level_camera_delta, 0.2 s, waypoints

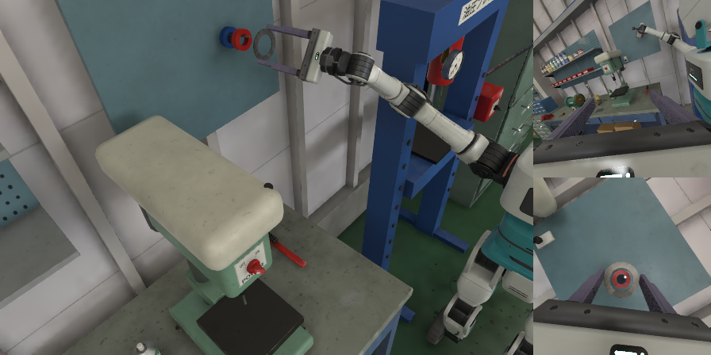R -47 494 1036, -88 -10 46, 35 -78 52, 81. L 790 771 289, -91 7 40, 40 23 89, 128. Camera 2107, -7 69 72, 100 10 0

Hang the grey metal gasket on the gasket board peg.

R480495523502498502490 L500500500
